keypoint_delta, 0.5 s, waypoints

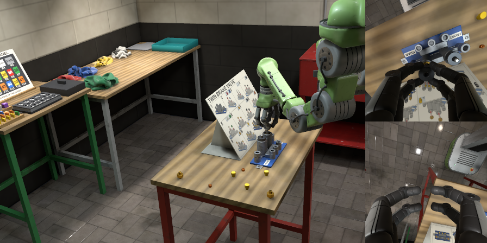R 618 755 1830, 0 100 0, -23 0 -97, 16, tips 19 -16 131, 18 16 131, -18 16 131, -18 -17 131. L 300 760 1582, 0 100 0, -79 0 -61, 9, tips 19 13 145, 18 -12 145, -18 -12 145, -18 13 145. Base. Camera 882, -4 41 91, 100 9 0

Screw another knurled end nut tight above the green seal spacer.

R500500500t500500500i500500500m500501500r500500500 L500521500505500511495500492t499493497i500514494m500511496r500486494 B500500500
